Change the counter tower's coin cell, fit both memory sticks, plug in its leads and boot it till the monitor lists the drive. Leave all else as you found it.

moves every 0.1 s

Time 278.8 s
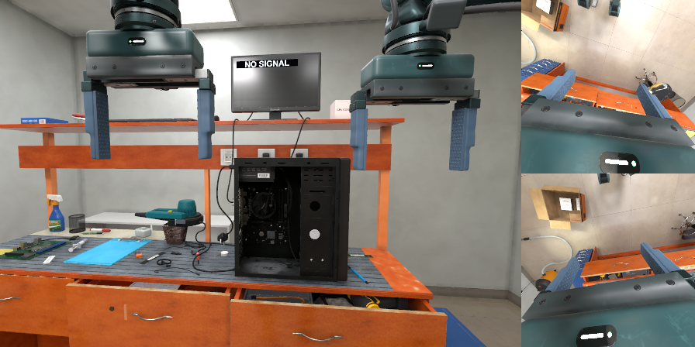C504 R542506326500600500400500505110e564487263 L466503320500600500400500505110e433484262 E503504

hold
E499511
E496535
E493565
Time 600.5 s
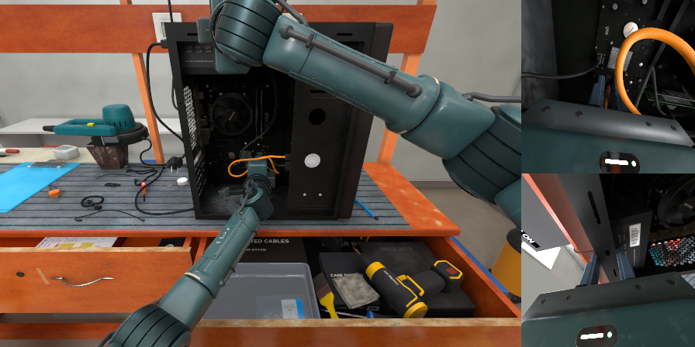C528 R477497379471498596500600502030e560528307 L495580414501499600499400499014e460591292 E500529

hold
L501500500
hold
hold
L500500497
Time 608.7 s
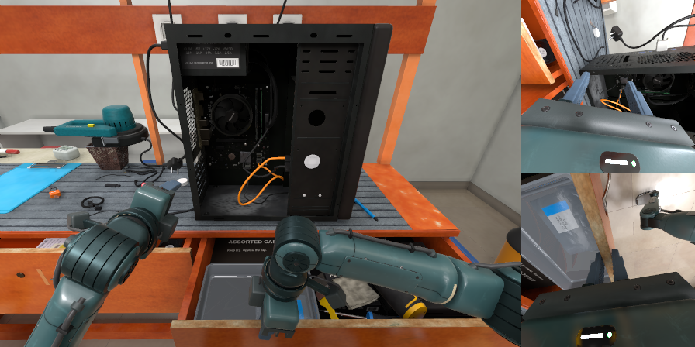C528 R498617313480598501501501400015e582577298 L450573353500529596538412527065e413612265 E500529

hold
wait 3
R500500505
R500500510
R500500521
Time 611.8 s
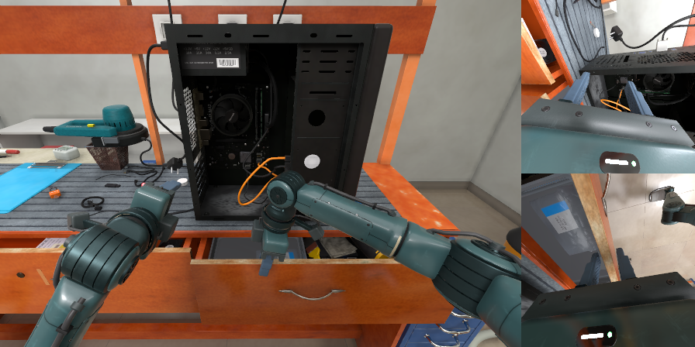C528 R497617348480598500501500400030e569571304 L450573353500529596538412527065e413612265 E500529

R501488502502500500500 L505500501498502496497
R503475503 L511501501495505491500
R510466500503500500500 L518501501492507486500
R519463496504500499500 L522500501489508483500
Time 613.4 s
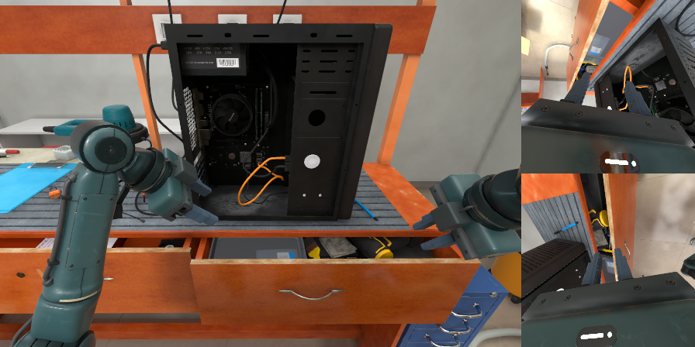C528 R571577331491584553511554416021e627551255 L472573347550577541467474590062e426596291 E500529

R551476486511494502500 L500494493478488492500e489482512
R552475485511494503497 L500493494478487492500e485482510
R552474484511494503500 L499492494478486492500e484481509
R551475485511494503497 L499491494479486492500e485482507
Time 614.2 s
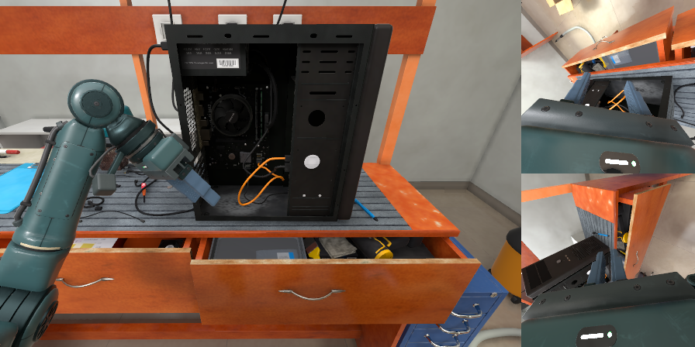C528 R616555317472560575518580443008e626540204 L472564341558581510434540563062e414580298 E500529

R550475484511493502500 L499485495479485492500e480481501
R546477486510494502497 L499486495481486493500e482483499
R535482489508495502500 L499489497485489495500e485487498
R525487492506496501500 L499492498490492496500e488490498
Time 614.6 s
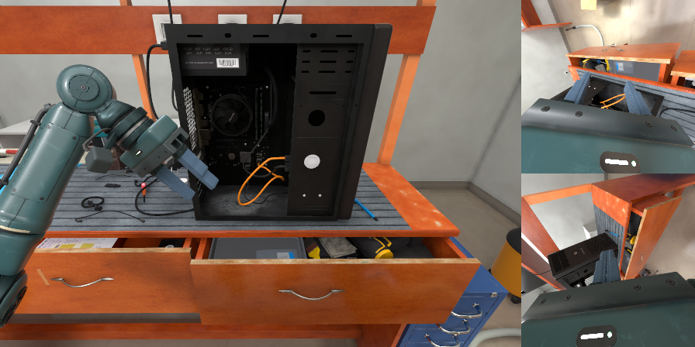C528 R634545311463547580519588457000e625545203 L471559339564577501429559537062e406573298 E500529

R512494496 L499496499495496498500e493495498
hold
hold
hold
hold
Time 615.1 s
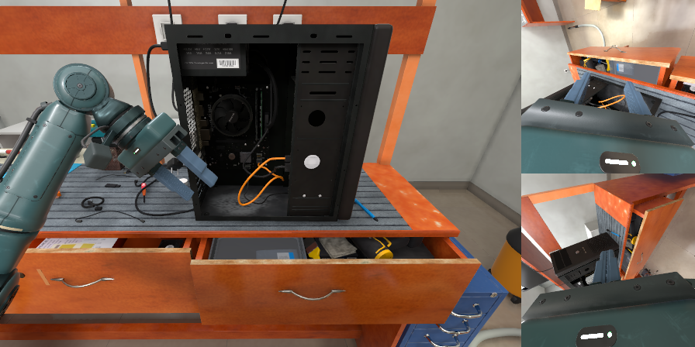C528 R636545311462546580520589458000e626545203 L471558339565576501428561534062e404571297 E500529

B502502500
B505507500
B509512500
B513517501
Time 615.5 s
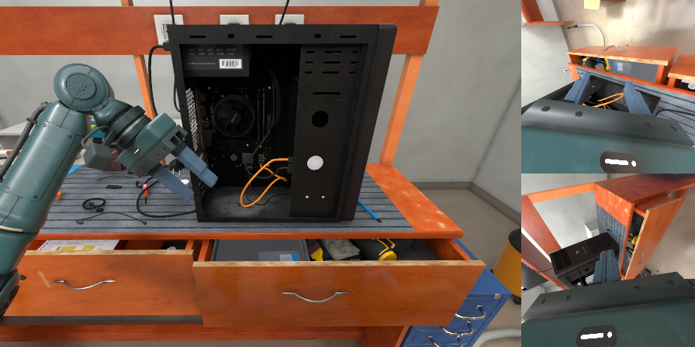C528 R636545311462546580520589458000e625545203 L471558339565576501428561534062e404572297 E500529

B517521501
R500500501 B520525501
B522528501
B524531501
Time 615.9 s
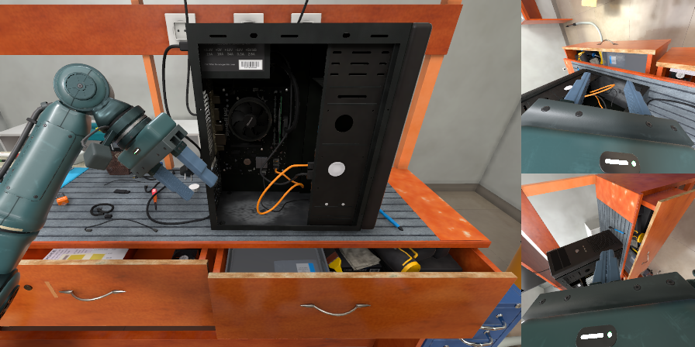C528 R636545311462546580520589458000e626545203 L471558339565576501428561534062e404572297 E500529

B526533501
B528535501
B529536501
B529537501
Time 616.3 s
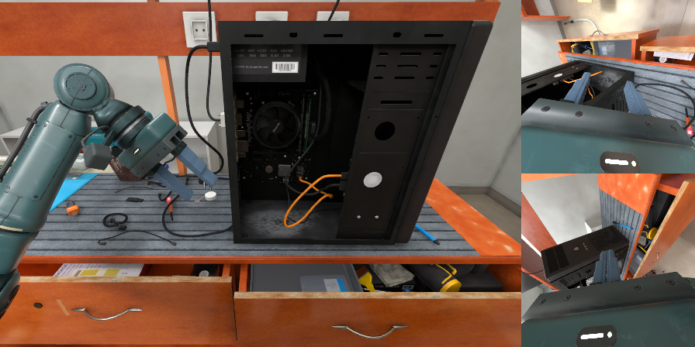C528 R636545311462547580520589458000e626545203 L471558339565576501428561534062e404572297 E500529

B529537501
B528536501
L501500500 B527534501
B525533501
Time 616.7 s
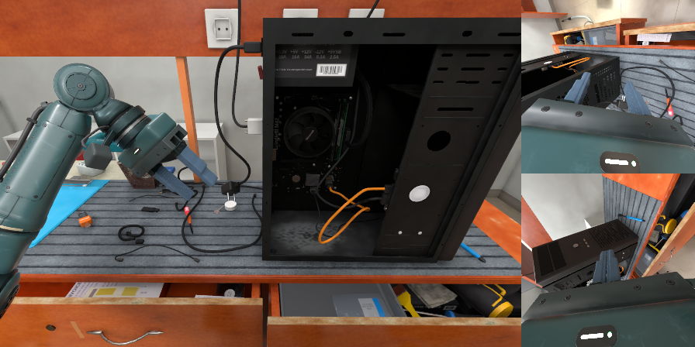C528 R636545311463547580520589458000e626545203 L471558339565576501428561534062e405572297 E500529

B523529501
B521527501
B519523501
B515519501
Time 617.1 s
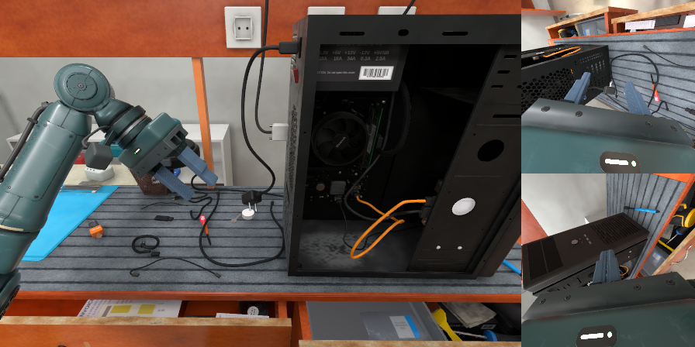C528 R636545311463547580520588458000e626545203 L471559339565576501428561534062e405572297 E500529

B511514500
B508511500
B504506500
hold
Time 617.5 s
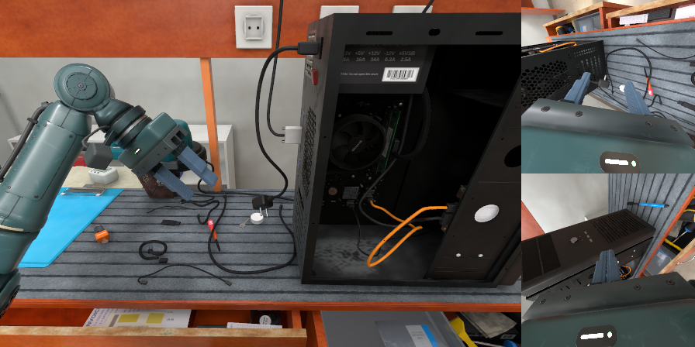C528 R636545311463547580520588458000e626545203 L471559339565576501429561534062e405571297 E500529

hold
hold
hold
hold
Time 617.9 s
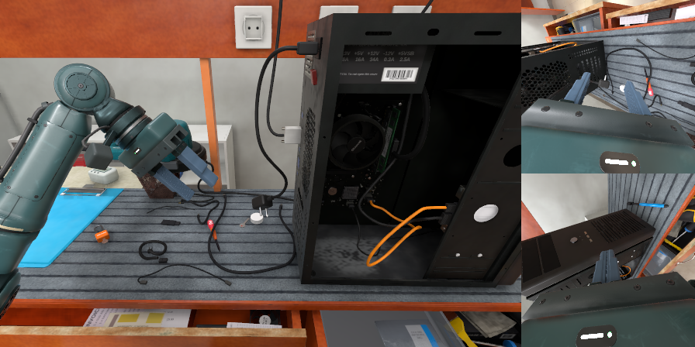C528 R636545311463547580520589458000e626545203 L471558339565576501428561534062e405572297 E500529

L504502505e499496501
L509505510e497491502
L513508517500500501500e499486504
L517511522e508488508
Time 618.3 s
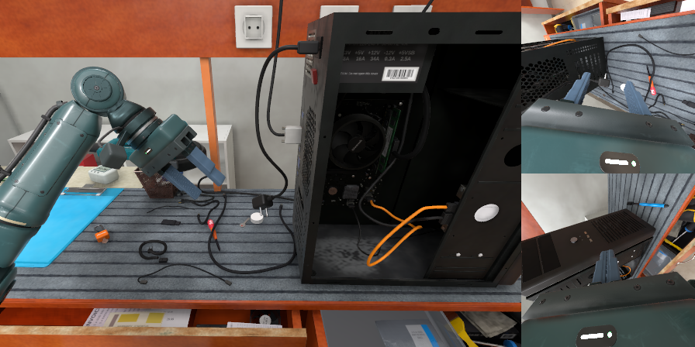C528 R636545311463547580520589458000e626545203 L475561343565576501428561534062e404568298 E500529

L521513526500499501500e517494510
L523514528e523495512
L522513527500499501500
L520512524500499501500
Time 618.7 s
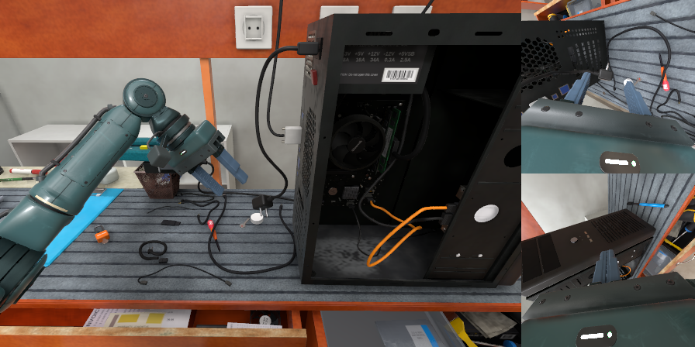C528 R636545311463547580520589458000e626545203 L484566355564577500427560533062e413565303 E500529

L515509518
L510506513
L505503507
hold
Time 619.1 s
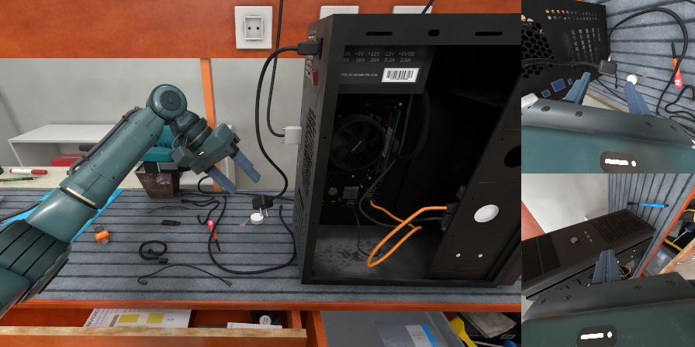C528 R636545311463547580520589458000e626545203 L489569361563577501427560532062e419564305 E500529

hold
hold
hold
L505505500500500501500
L511511500
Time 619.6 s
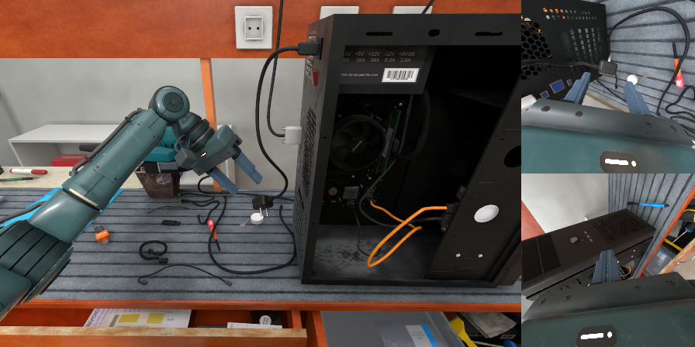C528 R636545311463547580520589458000e626545203 L491571361563578501426559533062e419564305 E500529

L513513500500500502500
L511512500
L509510500
L507509500
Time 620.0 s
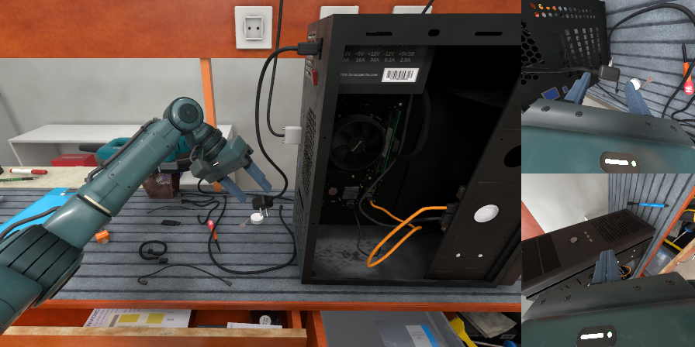C528 R636545311463547580520589458000e626545203 L495576361561579501425558533062e422566306 E500529

L506508500
L505507500
L503504500
hold
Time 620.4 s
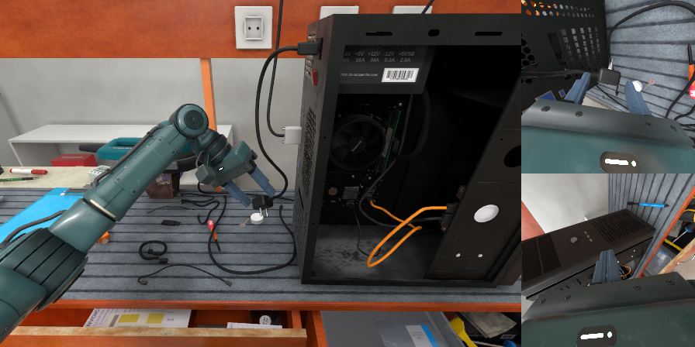C528 R636545311463547580520589458000e626545203 L497578361561579501425558532062e423568305 E500529

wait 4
L501499500
hold
hold
hold
L500500500501500500460
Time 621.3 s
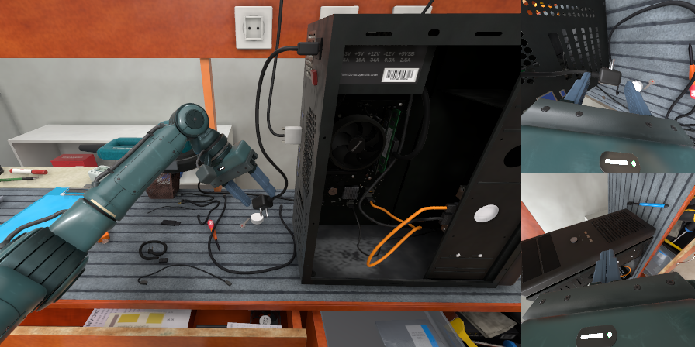C528 R636545311463547580520589458000e626545203 L497578361561579501425558533061e424567305 E500529

L500500500501500500460
L499500500500500500460
L499500500500500500460
L500500500500500500461
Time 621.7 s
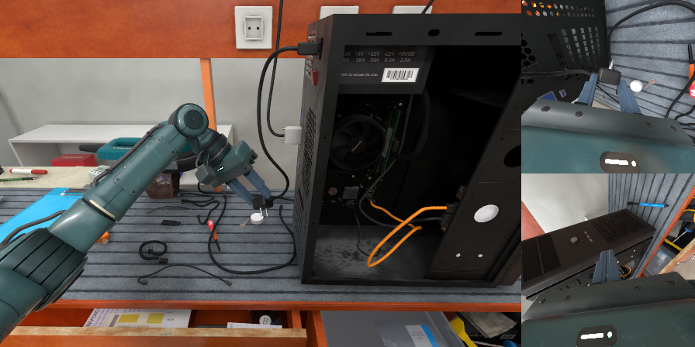C528 R636545311463547580520589458000e626545203 L497578361561579502425558533037e423568305 E500529

hold
hold
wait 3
L497495501505502501500
L493488501511505502500
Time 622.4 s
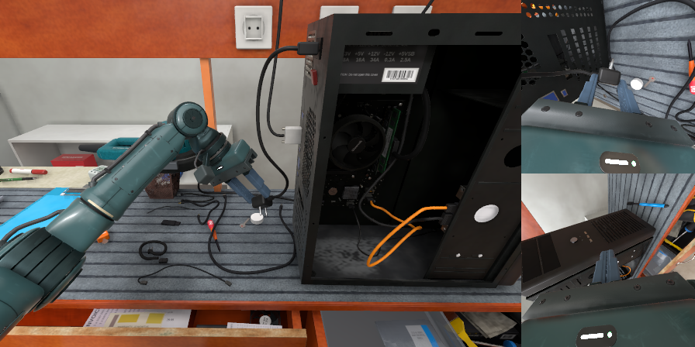C528 R636545311462547580520589458000e626545203 L496576361561579504425555538037e423567305 E500529

L489479502518508504500
L486473504524510505500
L485470504526512506500
L485470503526512506500
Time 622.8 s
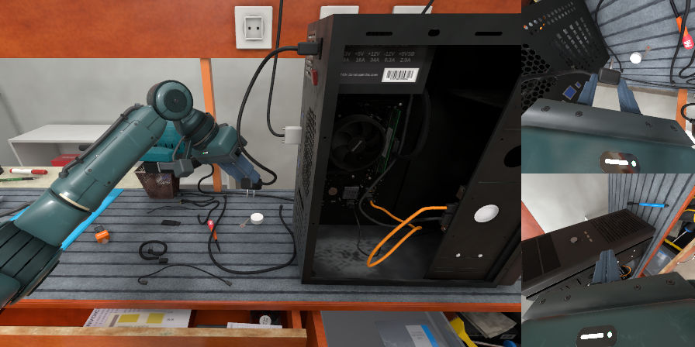C528 R636545311462546580520589458000e626545203 L490565363557579524430531565037e416564305 E500529

L486469504526512505500
L487467505527512505500
L491465507527512506500
L495464510528512506500
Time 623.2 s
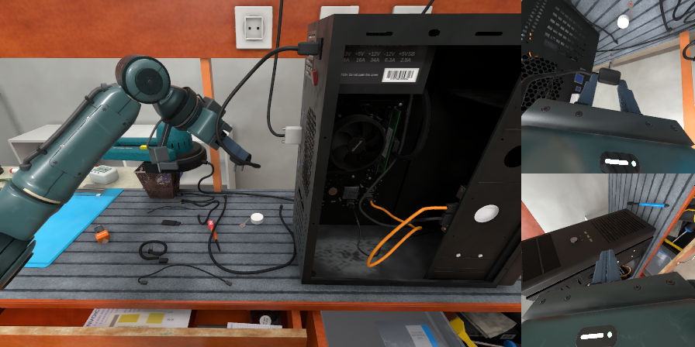C528 R636545311462546580520589458000e626546203 L486550365556570544443494582037e410560303 E500529

L498463511528512505500
L499462512528512505500e492490498
L499463511527512506500
L500464510526512506500
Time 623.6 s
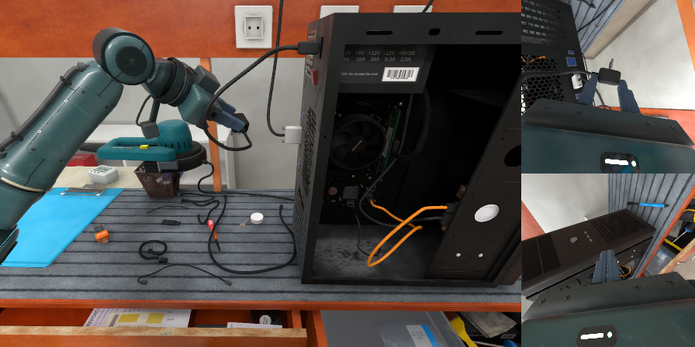C528 R636545311463547580520589458000e626545203 L485534370561553559460455580037e407555303 E500529

L500464510526512505500
L500463510527512505500
L500462510527512506500
L501462510528512506500
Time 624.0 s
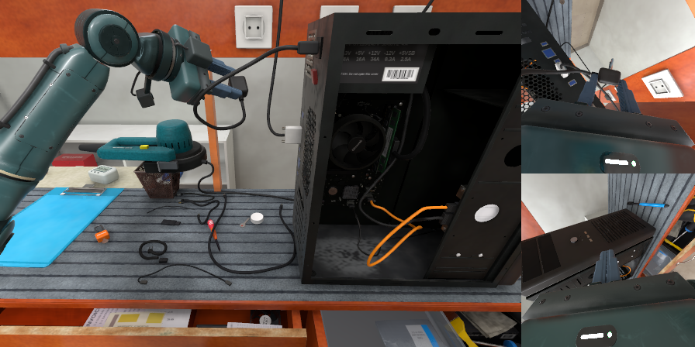C528 R636545311463547580520589458000e626545203 L485517375569532565479424561037e407553303 E500529

L503463512528512505500
L504467514526511505500
L505473517523510505500
L508476520522509505500
